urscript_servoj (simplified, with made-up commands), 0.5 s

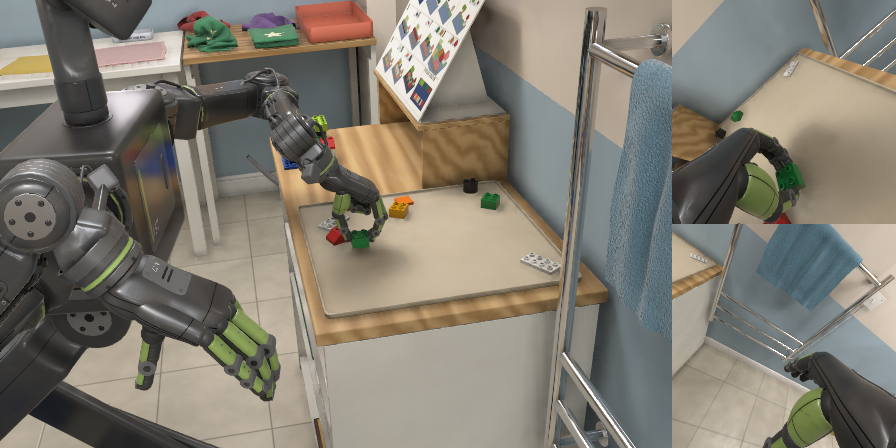R joints 117 114 -68 129 -79 98 -164, 241 -441 242, 0 0 -100, 100 0 0, 96, tips 15 -12 123, 21 106 124, 4 106 125, -13 107 122, -28 104 102. L joints 73 57 -82 138 43 -90 85, 397 189 39, -1 1 -100, -99 -11 1, 25, tips 15 -28 124, 24 -68 125, 7 -68 125, -10 -40 59, -21 -39 54. Torso joints 301. Base. Camera 391 -976 679, -3 88 -47, 100 0 -6
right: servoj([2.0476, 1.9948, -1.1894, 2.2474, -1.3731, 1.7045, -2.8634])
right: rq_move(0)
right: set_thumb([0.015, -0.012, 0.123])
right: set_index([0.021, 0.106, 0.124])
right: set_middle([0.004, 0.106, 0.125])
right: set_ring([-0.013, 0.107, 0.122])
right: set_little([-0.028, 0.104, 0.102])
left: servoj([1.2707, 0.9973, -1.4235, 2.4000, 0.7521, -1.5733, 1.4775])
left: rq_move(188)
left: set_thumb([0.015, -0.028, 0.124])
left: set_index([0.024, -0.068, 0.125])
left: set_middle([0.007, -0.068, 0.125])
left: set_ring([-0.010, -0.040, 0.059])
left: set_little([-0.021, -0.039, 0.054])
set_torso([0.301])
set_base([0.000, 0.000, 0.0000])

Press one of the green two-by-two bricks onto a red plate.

right: servoj([2.0478, 1.9908, -1.1852, 2.2445, -1.3714, 1.7086, -2.8617])
left: servoj([1.4013, 1.2480, -1.3228, 2.3475, 0.9970, -1.4514, 1.2145])
left: rq_move(228)
left: set_thumb([0.020, -0.068, 0.106])
left: set_index([0.021, -0.047, 0.118])
left: set_middle([0.006, -0.047, 0.116])
left: set_ring([-0.010, -0.042, 0.057])
left: set_little([-0.021, -0.040, 0.052])
set_torso([0.299])
